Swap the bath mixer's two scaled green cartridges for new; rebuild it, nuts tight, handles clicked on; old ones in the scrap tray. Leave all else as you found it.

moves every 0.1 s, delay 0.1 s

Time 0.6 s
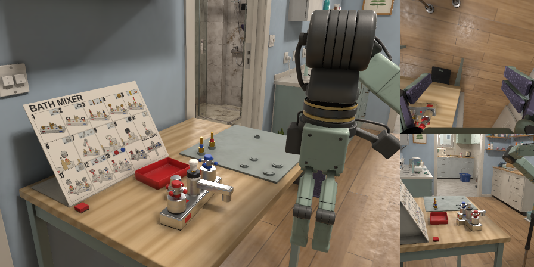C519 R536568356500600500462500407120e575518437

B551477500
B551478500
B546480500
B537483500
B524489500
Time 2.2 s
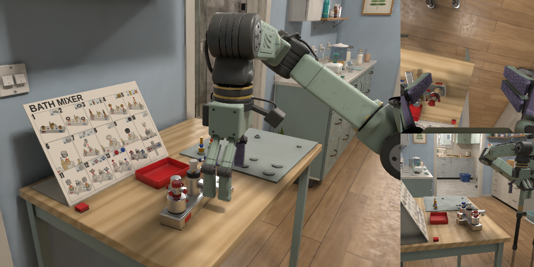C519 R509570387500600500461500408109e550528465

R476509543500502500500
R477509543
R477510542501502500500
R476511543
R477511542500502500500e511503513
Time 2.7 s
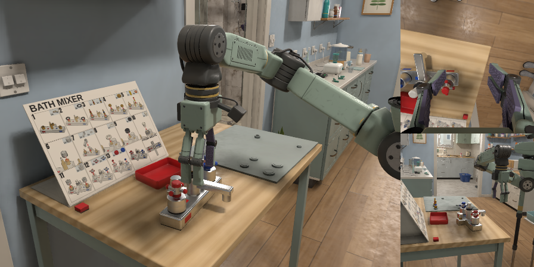C519 R496575411500600500458500409076e555536476

R478512541e511500511
R479512538501502501500e507503508
R482512531
R488511522
R493509514500501500500
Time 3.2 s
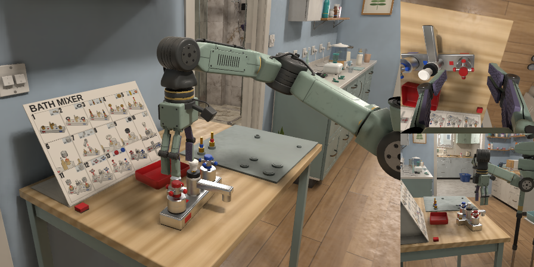C519 R486582430500600500456500410076e558539481

R497505506
R499502501
R500500499501500501500
hold
hold
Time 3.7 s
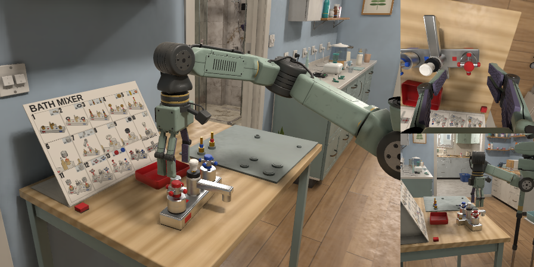C519 R485583431500600500455500411076e558540481

R499510498
R498521497
R498529498
R500530499500500500487e499513504
R500524500e501509504
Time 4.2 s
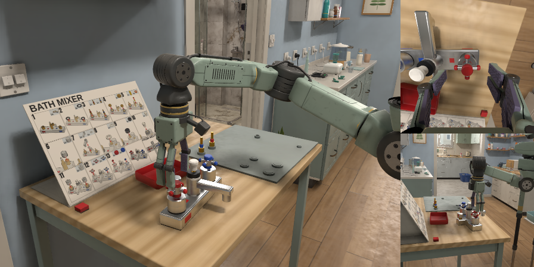C519 R485594430500600500455500411076e557545482

R500516500e501506503
R500508500
hold
hold
R500499500500500500460
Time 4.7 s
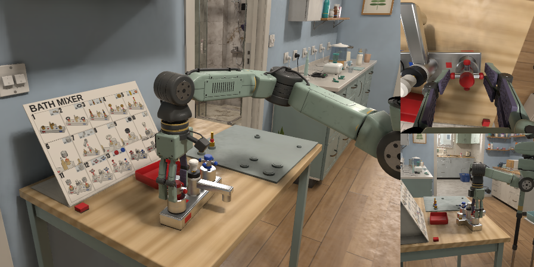C519 R485599430500600500455500411063e557547483

R500499500500500500460
R500500500500500500460
R500500500500500500460
R500500500500500500490
R500500500500500500490
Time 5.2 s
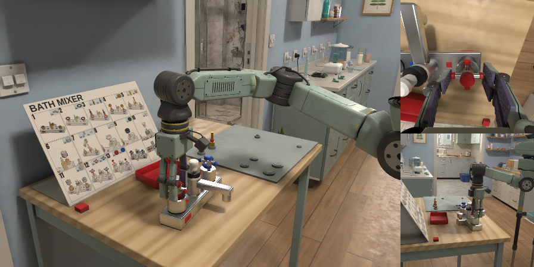C519 R485598430500600500455500411057e557547483

R500500500500500500490
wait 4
R500496500
R500490500
R499478500500501500500
R497473502500503500500
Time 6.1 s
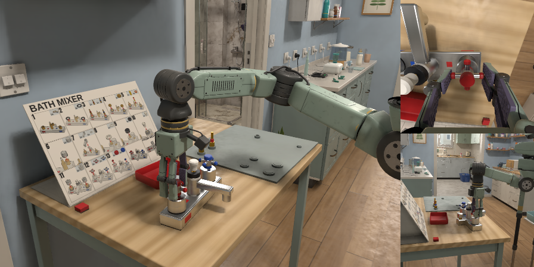C519 R484594430500600500454500411056e557545482

R486478510500508500500
R474489518500512500500e491493489
R467501523500515500500e488499488
R464510524500517501500e485505487
R467523522500518501500e486512490
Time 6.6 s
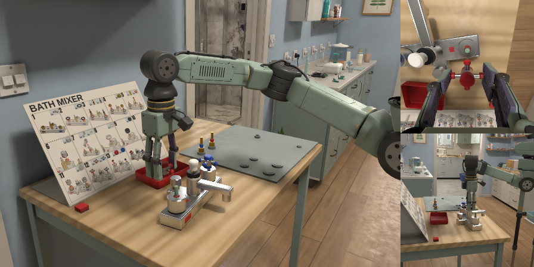C519 R473589438501600500437500422056e552543476

R473532519501518501500e488516493
R481539513501517501500e491519497
R488543508500516501500e493521500
R493540505500515501500e497518502
R497533502500512501500
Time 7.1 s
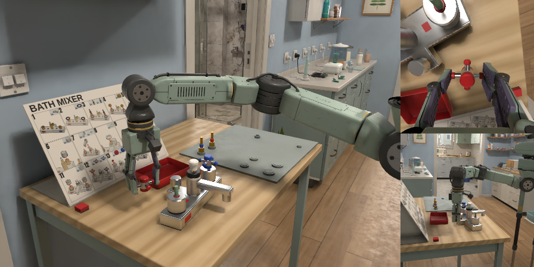C519 R461610446500600500414500448056e547553474

R499522500500508500500
R501514500500505500500
hold
R500502500500501500500
hold
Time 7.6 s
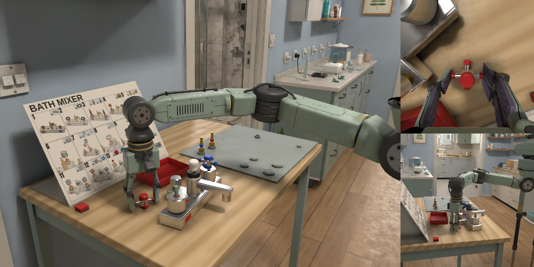C519 R461617446500600500410500456056e547557475

R500500500
R500500500500500500515
R500500500500500500510
hold
hold
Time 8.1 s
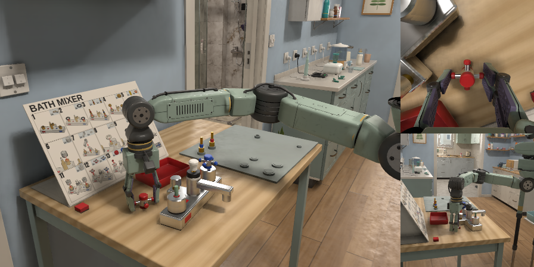C519 R461617446500600500410500456064e547557475

R500498500
R500488500
R500477500
R501469499500504500500e501482497
R502465498500510500500
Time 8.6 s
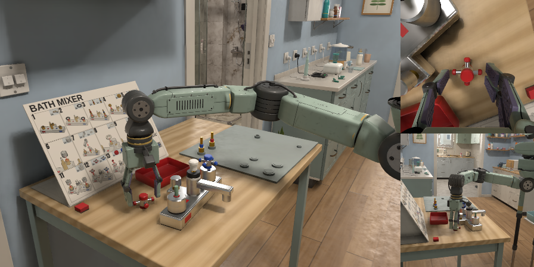C519 R461608446500600500409500459067e547552474

R506465496500513500500
R512469492500515500500
R518475488500517500500
R523480485500517500500e513482507
R526486483500517499500e514484507
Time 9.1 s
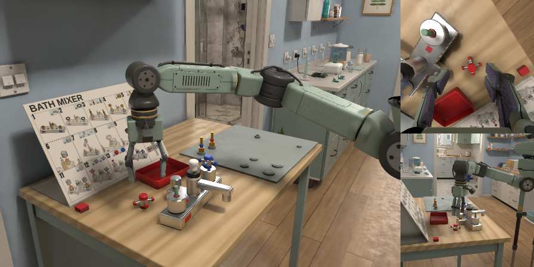C519 R467593442499600500401499484067e552543476

R528491481500517499500e514487508
R528497480499516499500e513491509
R527500481499515499500e512493508
R520502486500512500500e509495505
R513503491500508500500e506496503
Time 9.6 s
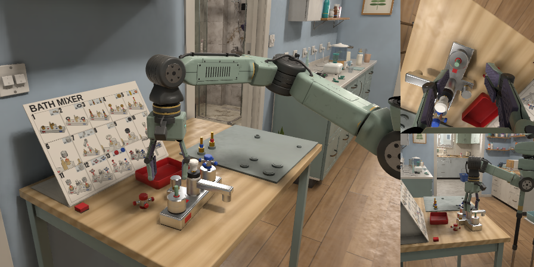C519 R482590432500600501401499514067e559537480

R507502495499504499500e502500502
hold
hold
hold
R500511500
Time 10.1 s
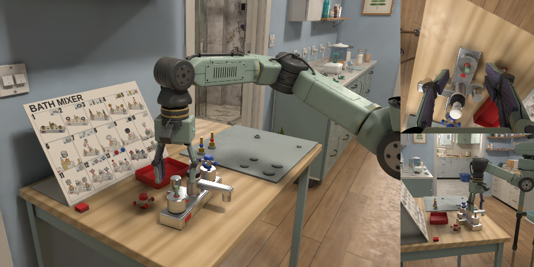C519 R485591430500600500402500520067e559537481

R500522500
R499528500
R499528501500500500485e499512504
R500523500e500507503
R500515500
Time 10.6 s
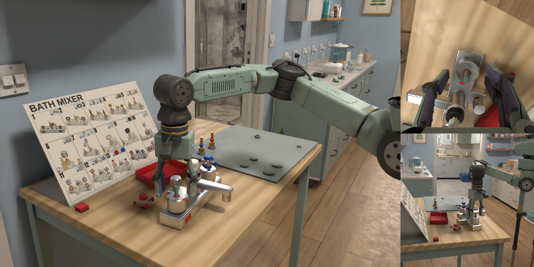C519 R484603430500600500402500520065e558543482

R501507500
hold
hold
R499500500500500500460
R499500500500500500460
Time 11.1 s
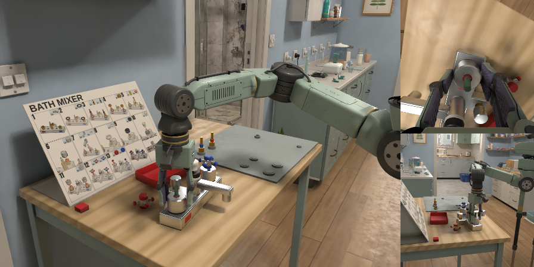C519 R485606430500600500402500520052e558544483

R500500500500500500460
R500500500500500500460
R500500500500500500490
R500500500500500500490
R500500500500500500490
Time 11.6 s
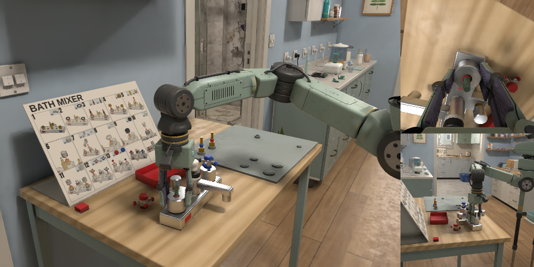C519 R485606430500600500402500520045e558544483

hold
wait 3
R500487500
R500474500
R501464500
R499461499e502481493
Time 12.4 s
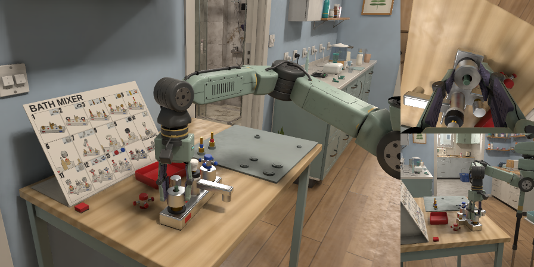C519 R485596430500600500402500520045e559540482

R491467497500502500500
R481479494500505500500
R469494489500507500500
R461508486501508500500
R461522487501509501500
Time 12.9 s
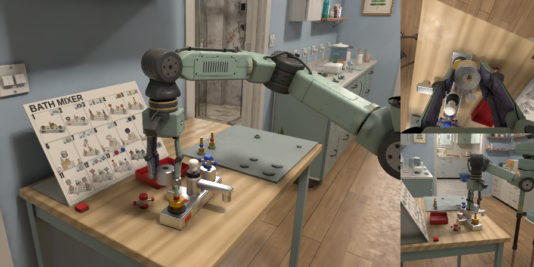C519 R472588426501600500404501529045e549538471

R467534489500509501500e478517479
R478542493500508501500e485518488
R487544496500508501500
R493540498500508502500
R497533499500506501500
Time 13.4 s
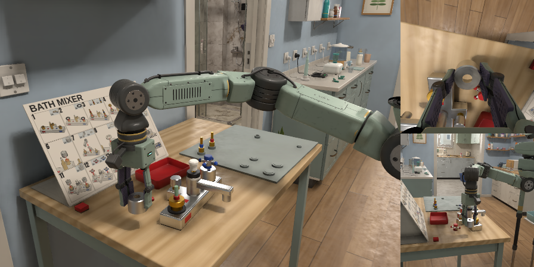C519 R461609422500600500410500544045e541548464

R500522500500504500500
R500513500500502500500
R500506500
hold
hold
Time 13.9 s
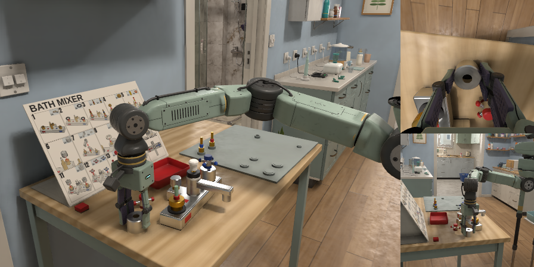C519 R461615422500600500412500547045e540552465

R500500500500500500515
R500500500500500500511
hold
hold
hold
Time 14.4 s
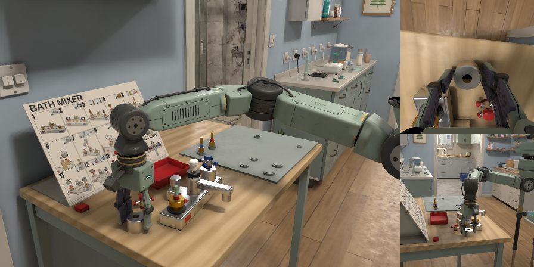C519 R461615422500600500412500547056e540552465

hold
R500493500
R500480500e502488498
R503465501e504479498
R508454503500499500500e508476501
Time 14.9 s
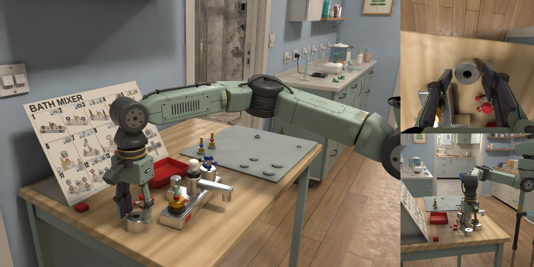C519 R462604422500600500412500547056e541547465

R518456506500498500500e515477510
R530464510500498500500e523478520
R538476513500498500500e528482526
R541488514500498499500e531488528
R535497512
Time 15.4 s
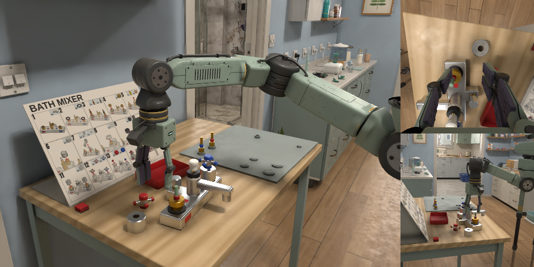C519 R478590428499600500410499544056e554536476

R524503508500499499500
R514504504
hold
hold
hold
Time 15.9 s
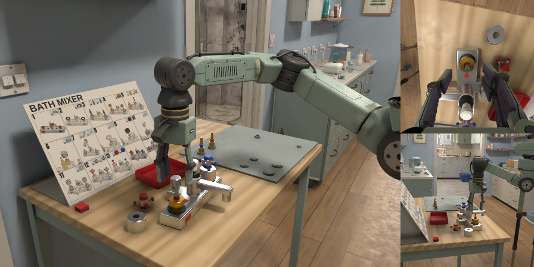C519 R485591430500600500410500543056e560536480

R500510501
R500520501
R500527500
R500528500500500500488e499510504
R500521500
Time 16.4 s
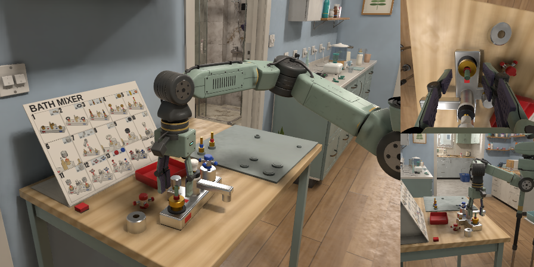C519 R485603430500600500410500543056e559540482

R501514500
R500507500
hold
R500500500
R500500500500500500460
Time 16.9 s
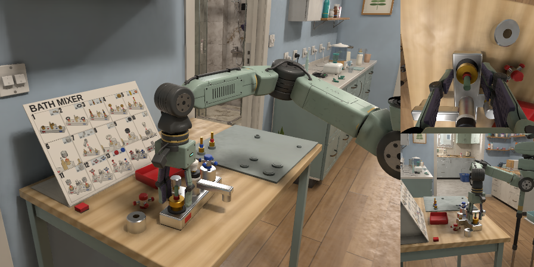C519 R485605430500600500410500543042e558542482

R500500500500500500460
R500500500500500500461
hold
hold
hold
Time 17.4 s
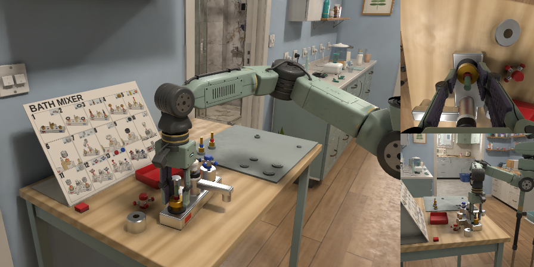C519 R485605430500600500410500543037e558542482

hold
hold
R499500500500478500500
R499500501500456500500e500509503
R499500501500449500500
R499500501500448500500e500509503
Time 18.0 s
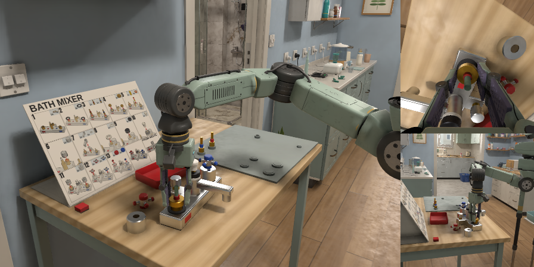C519 R485605430500600500401500483037e558545483

R499500501500448500500
R499500501500448500500e499509502
R499500501500447500500
R499500501500447500500e498510501
R499500501500448500500
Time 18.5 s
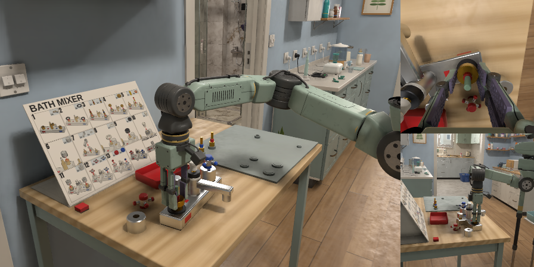C519 R485605430500600500451500413037e557550484

R499500501500448500500e499507501
R499500501500448500500
R499500501500449500500e498507500
R499500501500448500500
R499500501500448500500e499505500
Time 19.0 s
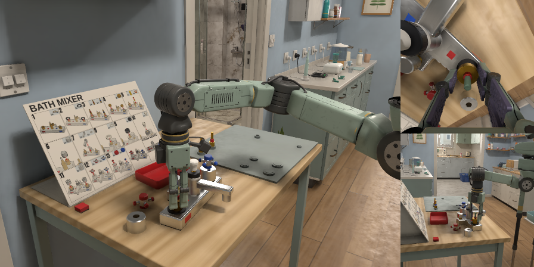C519 R485605430500600500554500416037e556555484

R499500501500448500500
R499500501500448500500e499505500
R499500501500447500500
R499500501500447500500e499505500
R499500501500448500500
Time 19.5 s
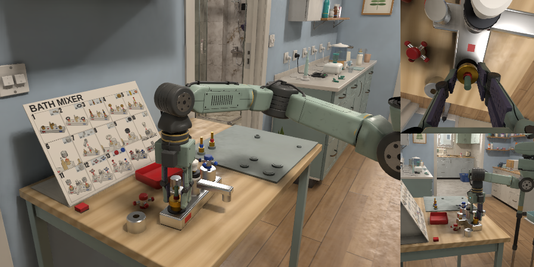C519 R485605430500600500600500499037e556558484

R499500501500448500500e498504499
R499500501500447500500
R499500501500447500500e498505499
R499500500501449500500
R499500500501449501500e500501500
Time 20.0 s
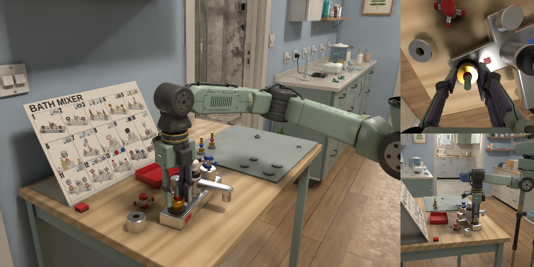C519 R485605430500600500564500577037e555561484

R499500501500447501500
R499500501500448500500
R499500501500448500500e501502501
R499500500500452501500
R499500500500469501500
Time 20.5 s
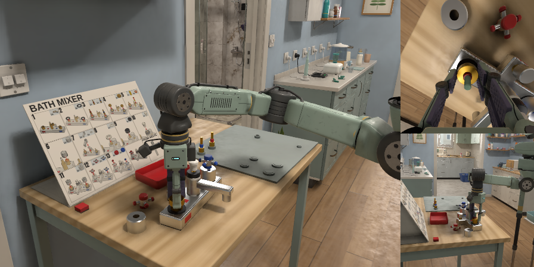C519 R485605430500600500473500596037e555562484

R499500500500490500500
hold
hold
R499500500500501500514
R499500500500504501509
R499500500500517501500
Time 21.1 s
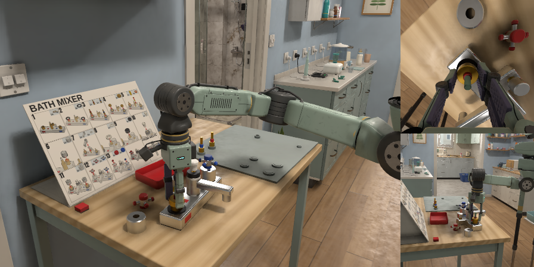C519 R484605430500600500467500595042e555562484

R500500500500530500500e502496501
R500500500499541500500
R500500500500548500500e500497500
R500500500500550500500
R500500500500550500500e502495501
